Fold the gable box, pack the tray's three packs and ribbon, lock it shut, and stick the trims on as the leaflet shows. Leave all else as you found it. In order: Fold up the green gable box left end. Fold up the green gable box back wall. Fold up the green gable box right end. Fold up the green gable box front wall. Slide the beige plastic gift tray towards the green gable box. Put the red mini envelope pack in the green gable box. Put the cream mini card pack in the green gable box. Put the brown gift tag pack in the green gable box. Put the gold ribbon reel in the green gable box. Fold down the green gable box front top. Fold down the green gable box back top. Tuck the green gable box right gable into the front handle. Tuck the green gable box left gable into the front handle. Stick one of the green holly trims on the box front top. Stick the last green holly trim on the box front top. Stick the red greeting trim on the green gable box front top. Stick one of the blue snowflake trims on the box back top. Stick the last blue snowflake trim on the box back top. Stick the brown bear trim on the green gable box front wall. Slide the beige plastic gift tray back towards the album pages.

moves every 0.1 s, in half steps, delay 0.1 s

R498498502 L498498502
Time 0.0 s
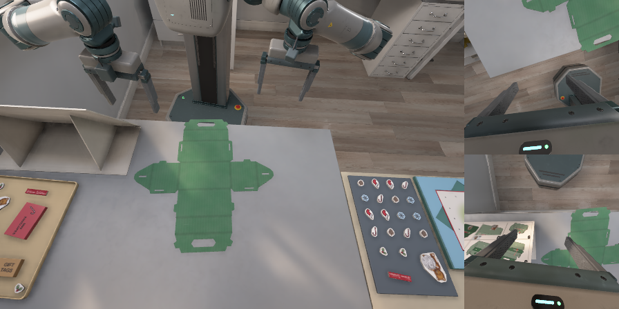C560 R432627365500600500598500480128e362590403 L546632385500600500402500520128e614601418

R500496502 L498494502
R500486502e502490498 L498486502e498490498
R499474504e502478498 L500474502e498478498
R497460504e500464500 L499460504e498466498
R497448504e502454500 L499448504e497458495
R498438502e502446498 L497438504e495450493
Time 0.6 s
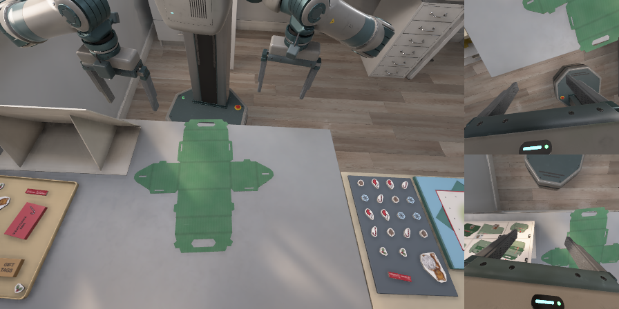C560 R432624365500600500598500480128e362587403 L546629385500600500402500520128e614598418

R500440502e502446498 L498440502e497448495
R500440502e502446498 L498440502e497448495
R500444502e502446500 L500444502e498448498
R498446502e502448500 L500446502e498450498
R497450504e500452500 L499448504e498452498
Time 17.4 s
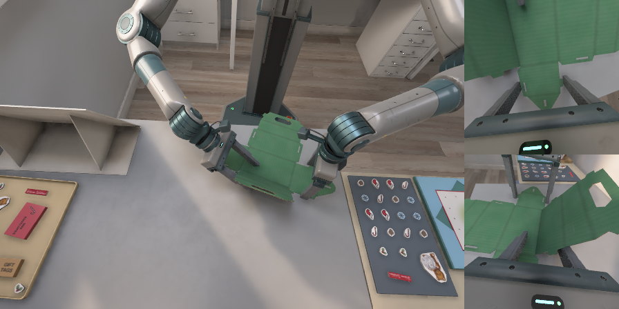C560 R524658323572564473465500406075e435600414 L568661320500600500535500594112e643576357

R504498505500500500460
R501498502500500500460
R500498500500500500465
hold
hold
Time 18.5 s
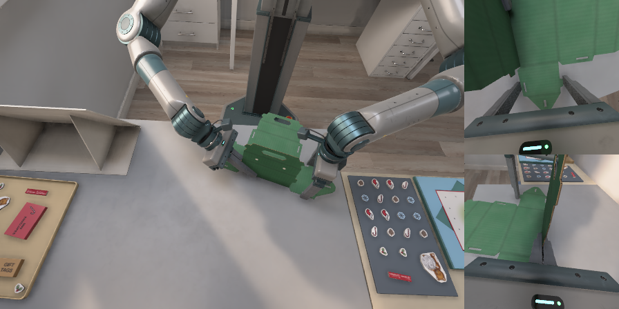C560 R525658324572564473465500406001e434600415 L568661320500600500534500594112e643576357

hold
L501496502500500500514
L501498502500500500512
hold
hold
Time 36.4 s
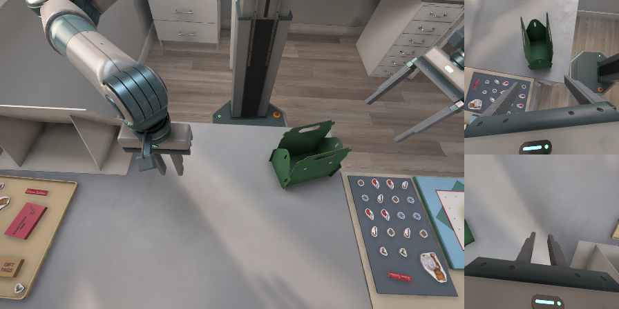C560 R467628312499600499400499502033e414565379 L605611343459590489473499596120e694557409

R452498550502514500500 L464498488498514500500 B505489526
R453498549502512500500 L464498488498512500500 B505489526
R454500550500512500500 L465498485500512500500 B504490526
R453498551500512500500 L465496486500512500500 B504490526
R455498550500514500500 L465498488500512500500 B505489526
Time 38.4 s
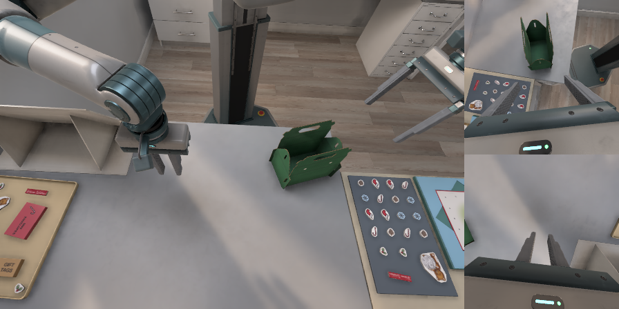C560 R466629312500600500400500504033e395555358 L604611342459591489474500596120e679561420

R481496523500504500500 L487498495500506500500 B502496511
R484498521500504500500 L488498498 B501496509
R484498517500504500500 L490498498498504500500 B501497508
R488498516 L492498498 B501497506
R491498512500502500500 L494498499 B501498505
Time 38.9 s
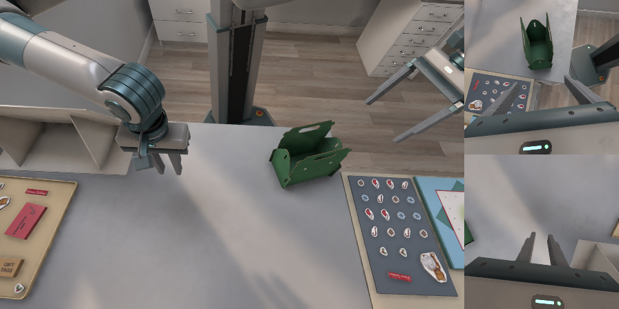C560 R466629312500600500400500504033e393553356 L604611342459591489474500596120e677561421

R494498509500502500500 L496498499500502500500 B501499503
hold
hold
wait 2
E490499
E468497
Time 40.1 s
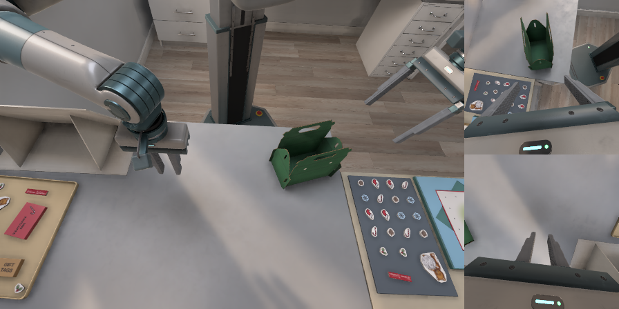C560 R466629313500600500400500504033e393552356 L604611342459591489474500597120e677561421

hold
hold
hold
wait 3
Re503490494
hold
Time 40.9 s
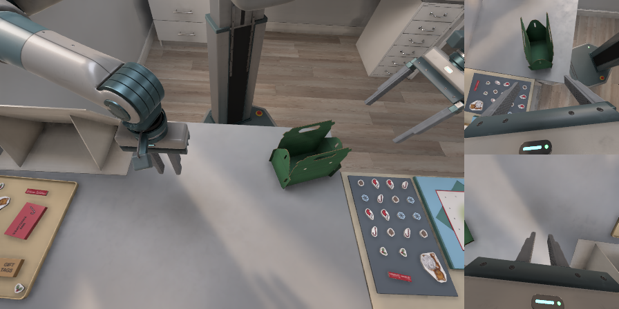C560 R466629313500600500400500504033e393552356 L604611342459591489474500597120e677561421

Re503478492
hold
Re503478492
Re503476492
hold
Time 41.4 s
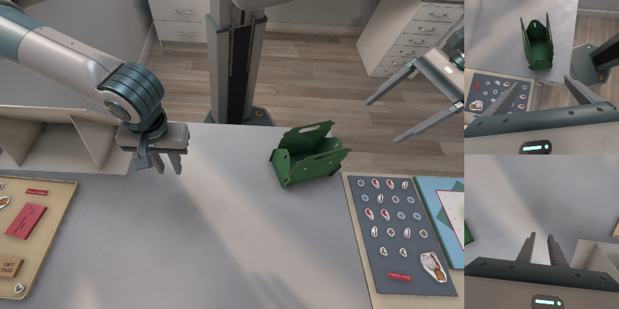C560 R466629313500600500400500504033e393548355 L604611342459591489474500597120e677561421

Re507480489
hold
Re503478492
hold
Re505474490
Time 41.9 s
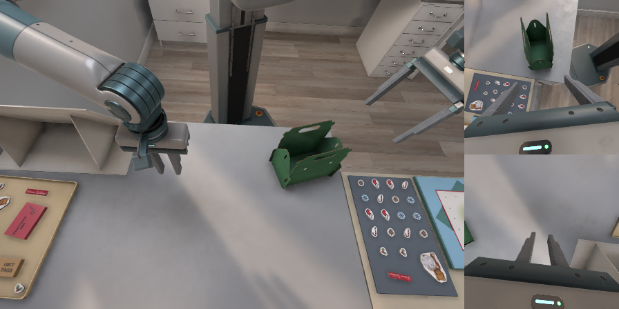C560 R466629313500600500400500504033e393544354 L604611342459591489474500597120e677561421

hold
Re507474489 Le498504498
hold
Re509474489 Le498504498
Re511474491
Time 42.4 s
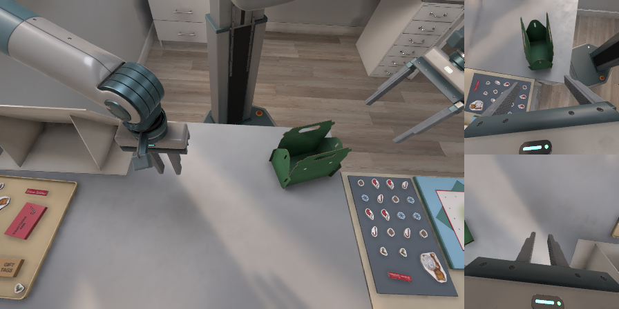C560 R466629313500600500400500504033e394539353 L604611342459591489474500597120e677561421

hold
Re507480493
hold
hold
hold
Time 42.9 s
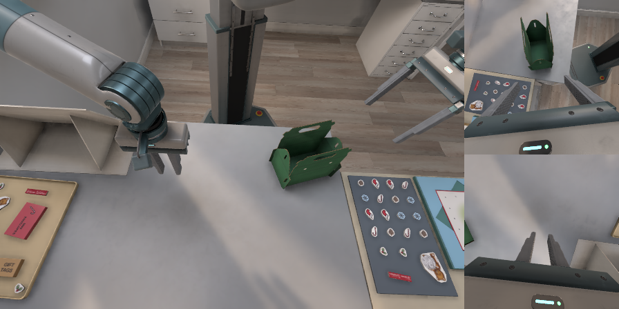C560 R466629313500600500400500504033e395535352 L604611342459591489474500597120e676561421

hold
R481502488
R459506471
R429510448
R412514433500502500500
R397516423
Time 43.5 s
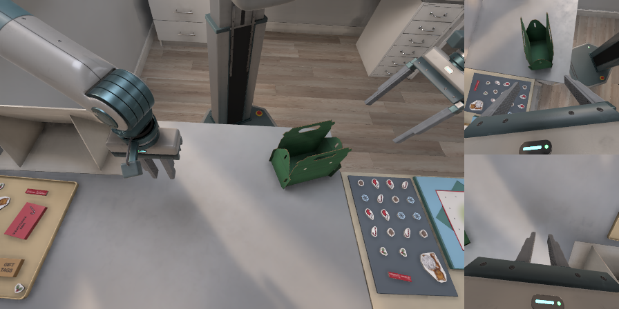C560 R460630309500600500400500504033e393536354 L604611342459591489474500597120e676561421

R393518419
R389518417498502500500
R387520421
R383522428e503502494
R378526436498502502500e505502490
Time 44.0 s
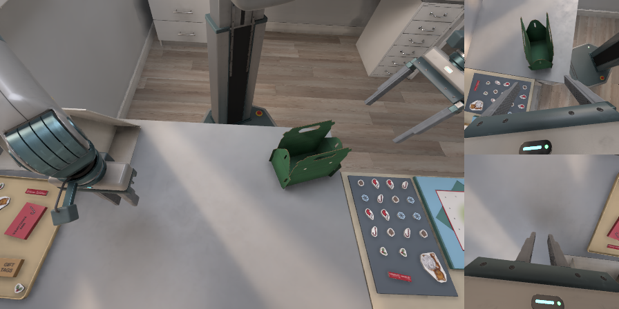C560 R438634292501600501400501505033e391538357 L604611342459591489474500597120e676561421

R375530446e507504489
R372534455498502502500e509508489
R371536465e509510489
R369538473
R370538481498502502500
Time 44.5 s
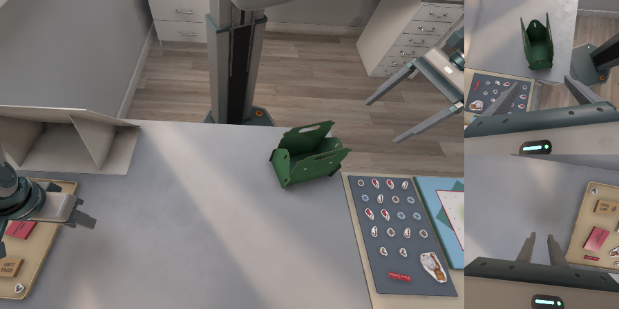C560 R412641280501600501400501507033e392539356 L604611342459591489474500597120e677561421

R374538485
R391532487
R413526489
R447514494
R474506498
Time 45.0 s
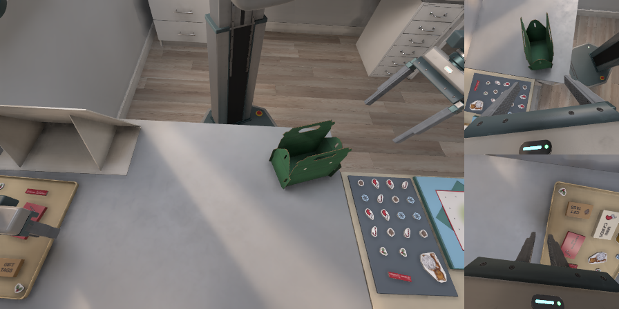C560 R388649277501600501400500507033e395543352 L604611342459591489474500597120e677561421

hold
hold
hold
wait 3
R504494504
R506494503
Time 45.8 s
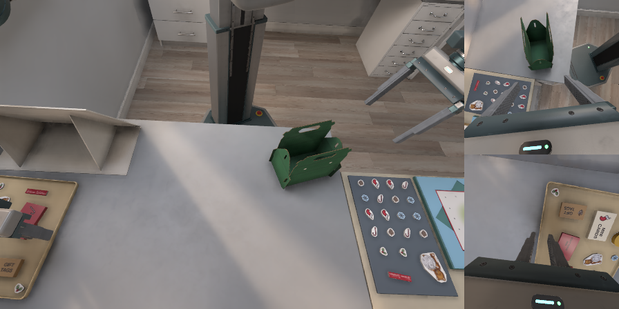C560 R384650276500600500400500507033e395544352 L604611342459591489474500597120e677561421

hold
hold
hold
R502512504
R504526506
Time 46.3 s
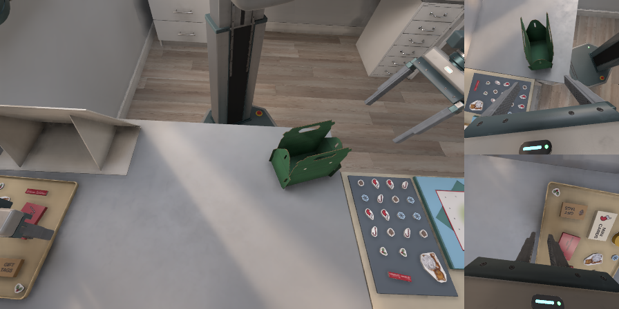C560 R385650276500600500400500507033e395544352 L604611342459591489474500597120e677561421

R506538505
R506540503
R504536504
R502528504498502500500
R502518504
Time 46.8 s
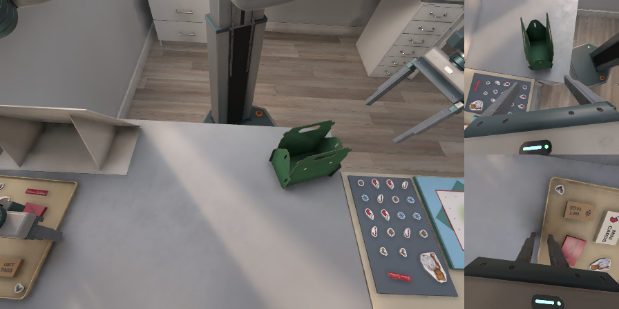C560 R386658276500600500400500507033e397547350 L604611342459591489474500597120e677561421

hold
R502500502500500500500
hold
R502496502
R500496502500500500467
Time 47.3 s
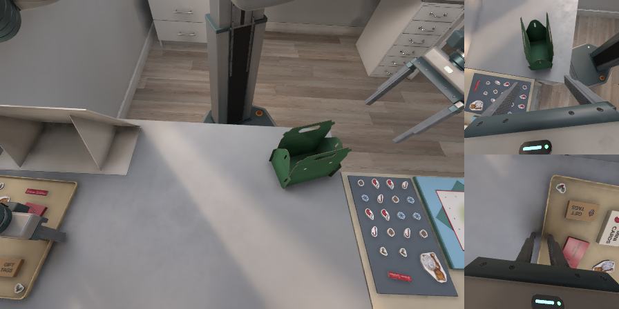C560 R386660276500600500400500508033e398548349 L604611342459591489474500597120e677561421

hold
hold
hold
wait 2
R526496502500498500500
R550496502500496500500
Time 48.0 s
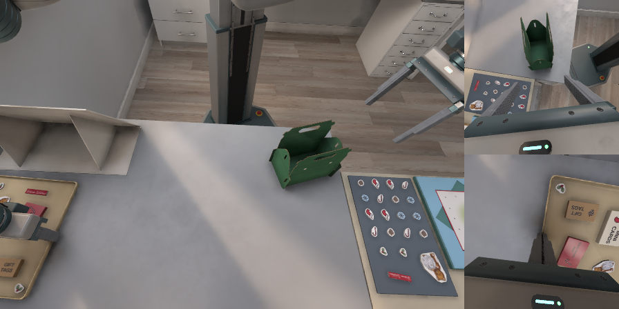C560 R386660276500600500400500508003e398548349 L604611342459591489474500597120e677561421

R578496501
R588496500500494500500
R595496502500494498500
R598496500
R608496501
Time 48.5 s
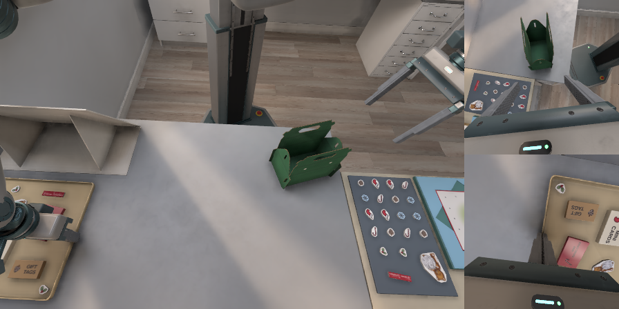C560 R402660276499600500400499505003e399546348 L604611342459591489474500597120e677561421

R618496498
R626496499
R630496499500498500500
R630496499
R630496499e552492455
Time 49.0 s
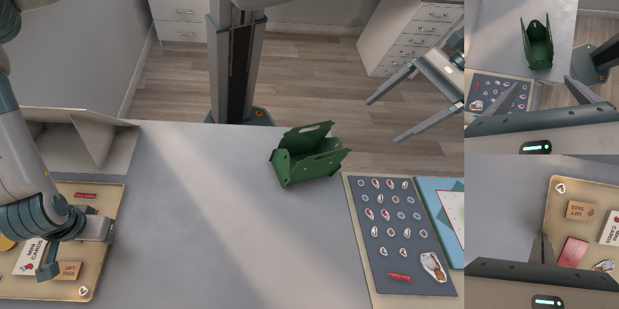C560 R429660275499600500400499504003e405545342 L604611342459591489474500597120e677561421

R630496499
R630496499
R630496499
R630496499
R630496499
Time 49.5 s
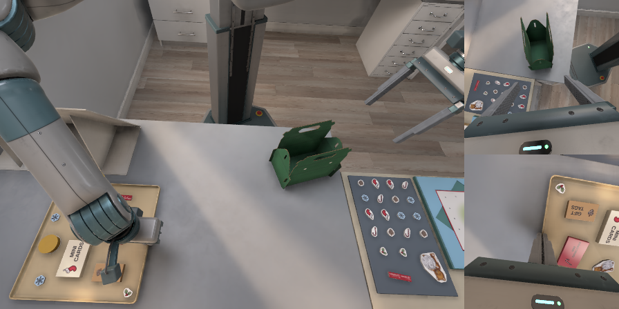C560 R453660274499600500400499504003e414544335 L604611342459591489474500597120e677561421

R630496499
R630496499e584500455
R628496499
R631496501
R629496503
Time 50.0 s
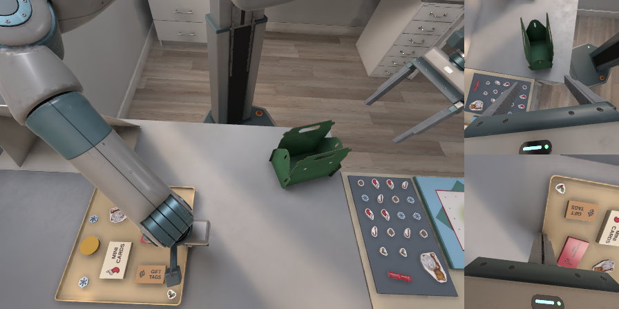C560 R479660273500600500400500504003e429544326 L604611342459591489474500597120e676561421

R625496509
R616496518
R605496529
R596496538e563502483
R586496545e557498485
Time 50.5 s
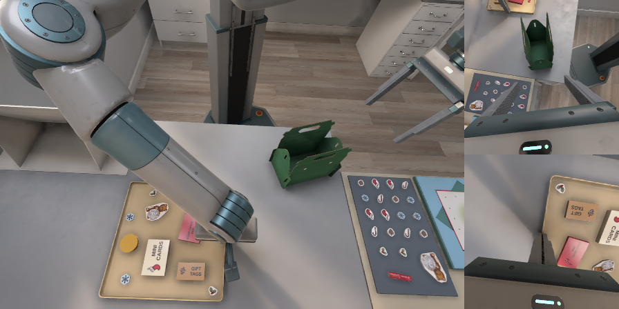C560 R504660275499600500400499504003e445545319 L604611342459591489474500597120e677561421

R581496551e553494487
R577496556
R575496556
R571496552
R562496547
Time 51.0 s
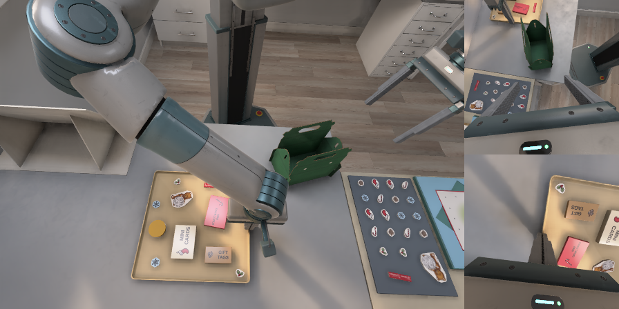C560 R520660285500600500400500504003e456544317 L604611342459591489474500597120e677561421

R543496532
hold
hold
hold
hold
hold
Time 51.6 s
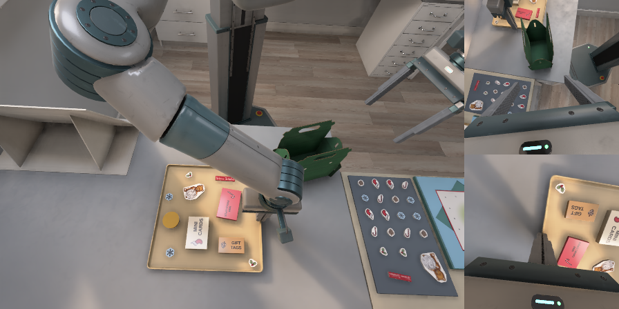C560 R527660290500600500400500503003e461544316 L604611342459591489474500597120e677561421

hold
R496496502
hold
hold
hold
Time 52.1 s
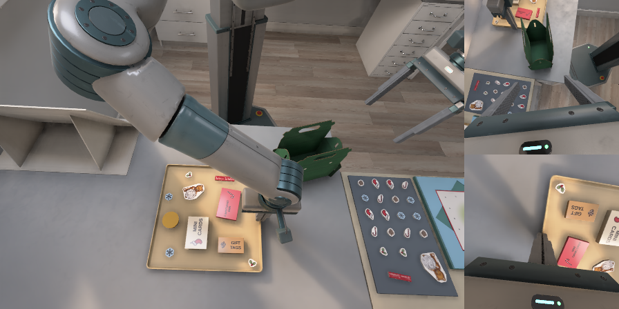C560 R527660290500600500400500503003e461544316 L604611342459591489474500597120e677561421

hold
R498496502500500500523
hold
hold
hold
R498488502
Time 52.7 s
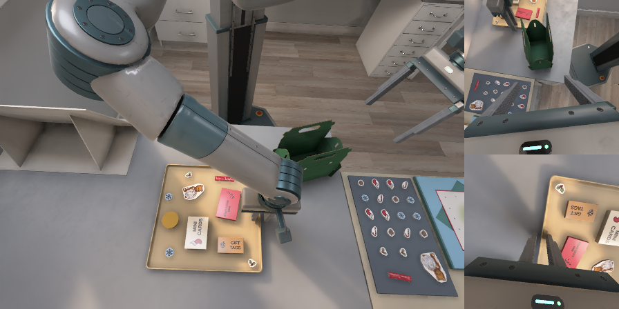C560 R527659290500600500400500504026e460544316 L604611342459591489474500597120e677561421

R496468504
R491456507500484500500
R481458512500460500500
R469472517500436500514e470482505
R460486520500420500500e466484505
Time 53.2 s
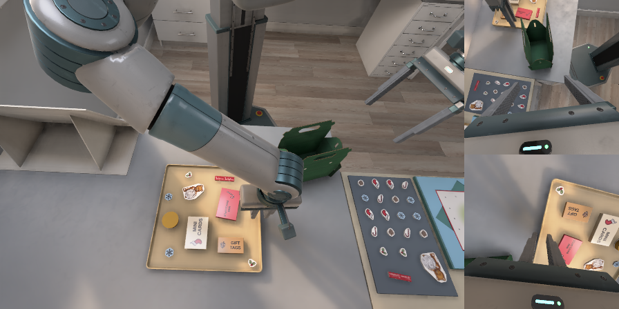C560 R525653291500600500400500491026e458541316 L604611342459591489474500597120e677561421

R456492522500414500526
R454494522500410500500
R452494524500410500515
R452494524502410500500e453506512 Le496502496
R452494526502410500515e449516514 Le498496498
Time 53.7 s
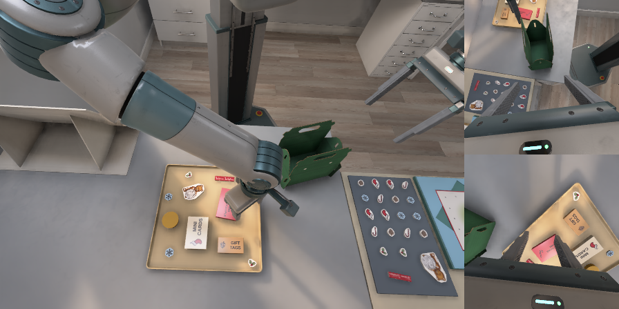C560 R516652295500600499424500435068e449538318 L604611342459591489474500597120e677562421

R452494524500410500500
R456496524500418500514
R464496519500428500500
R473496514500448502509
R485496509500470502500
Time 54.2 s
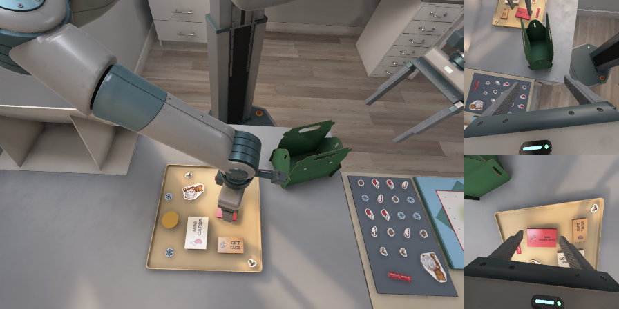C560 R507651300501600500473500404107e438539322 L604611342459591489474500597120e677561421

hold
hold
R500498502
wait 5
R500500502
hold
hold
